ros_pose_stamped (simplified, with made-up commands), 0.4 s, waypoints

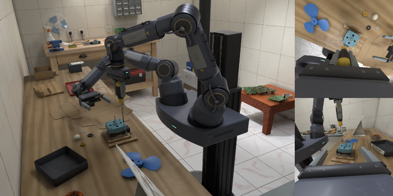R 468 -208 131, -26 96 -7, 97 26 0, 110. L 408 -22 240, 0 0 -100, 35 -94 0, 29. Base. Camera 727 977 640, -38 -84 -38, -90 43 -5
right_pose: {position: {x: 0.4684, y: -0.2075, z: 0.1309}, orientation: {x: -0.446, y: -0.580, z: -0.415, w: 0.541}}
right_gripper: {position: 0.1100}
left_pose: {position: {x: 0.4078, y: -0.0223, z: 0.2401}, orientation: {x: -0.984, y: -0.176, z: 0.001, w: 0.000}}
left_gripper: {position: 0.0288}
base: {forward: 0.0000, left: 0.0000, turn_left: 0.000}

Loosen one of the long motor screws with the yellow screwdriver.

right_pose: {position: {x: 0.4685, y: -0.2075, z: 0.1307}, orientation: {x: -0.446, y: -0.580, z: -0.415, w: 0.541}}
left_pose: {position: {x: 0.4089, y: -0.0253, z: 0.2400}, orientation: {x: -0.962, y: 0.273, z: 0.001, w: 0.001}}
left_gripper: {position: 0.0003}
base: {forward: 0.0001, left: 0.0000, turn_left: 0.000}
